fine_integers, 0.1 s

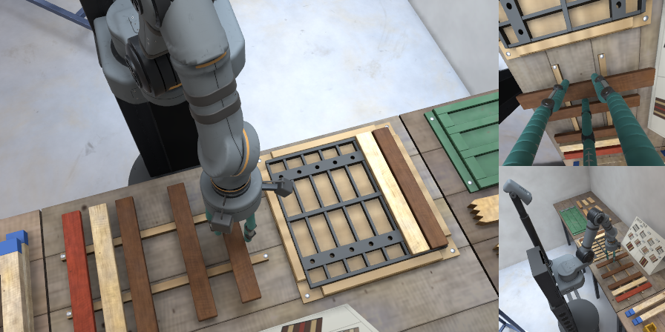R 455 71 76, 0 0 -100, 87 49 0, 54. Camera 771 11 918, -46 13 -88, 29 96 -1
45509,7141,7630,15790,27124,-5,5402

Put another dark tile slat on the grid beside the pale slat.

45608,12266,8130,15763,27148,-39,4336
